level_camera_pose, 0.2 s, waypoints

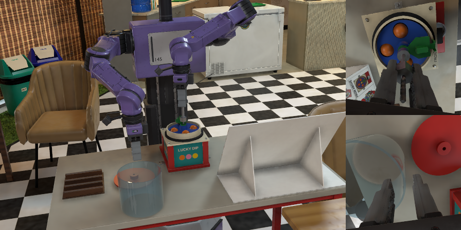R -158 612 1225, 0 100 0, -19 0 98, 30. L 11 515 1465, 0 100 0, 16 0 99, 22. Base. Camera 770, -2 36 93, 100 5 0
R460653556500600500481500598030 L503629616500600500516500599022 B500500500

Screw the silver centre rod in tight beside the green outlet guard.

L503630616501600499516501599000
